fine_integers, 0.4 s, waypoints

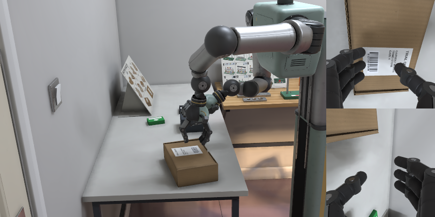R 441 -76 953, 86 9 -50, 50 5 87, 44, tips 0 -32 145, 23 31 146, 0 30 146, -23 30 147. L 450 108 933, 14 2 -99, 99 9 14, 47, tips 0 32 145, 23 -33 147, 0 -32 147, -23 -35 147. Base. Camera 689 1525 1598, -8 -94 -34, -99 10 -6
44052,-7609,95276,15165,16786,9761,4422,0,-3210,14476,2303,3052,14648,0,2983,14650,-2303,3019,14675,45015,10770,93313,20467,22530,1685,4683,0,3214,14486,2303,-3286,14701,0,-3238,14696,-2303,-3466,14707,0,0,0

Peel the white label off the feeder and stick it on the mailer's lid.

43990,-7458,95292,15149,16789,9740,4434,0,-3228,14479,2303,3017,14642,0,2999,14646,-2303,2990,14673,43647,20375,97072,20466,22536,1679,6074,0,4019,14485,2303,-3781,14698,0,-3835,14693,-2303,-3766,14707,-9,-2,-1
